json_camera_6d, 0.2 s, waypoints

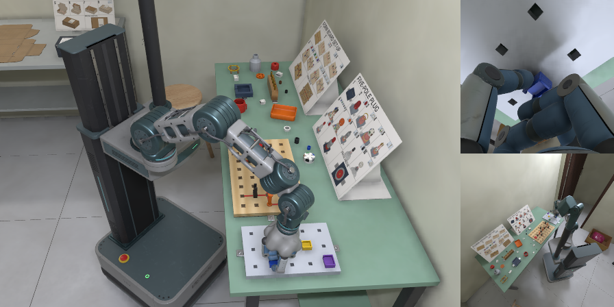R 130 316 1153, -14 75 65, 6 66 -75, 18, tips 0 -19 158, -15 0 129, 0 17 158, 23 0 97. Base. Camera 1042, 1 -75 -66
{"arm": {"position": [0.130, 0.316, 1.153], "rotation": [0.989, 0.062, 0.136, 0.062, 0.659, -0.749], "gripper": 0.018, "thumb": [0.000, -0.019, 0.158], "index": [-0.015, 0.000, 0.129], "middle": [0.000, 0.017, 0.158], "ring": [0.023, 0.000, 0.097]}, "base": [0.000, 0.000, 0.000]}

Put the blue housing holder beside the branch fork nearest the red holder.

{"arm": {"position": [0.128, 0.289, 1.141], "rotation": [0.983, 0.022, 0.181, 0.123, 0.656, -0.745], "gripper": 0.002, "thumb": [0.000, -0.016, 0.156], "index": [-0.017, 0.000, 0.127], "middle": [0.000, 0.011, 0.155], "ring": [0.023, 0.000, 0.099]}, "base": [0.000, 0.000, 0.000]}
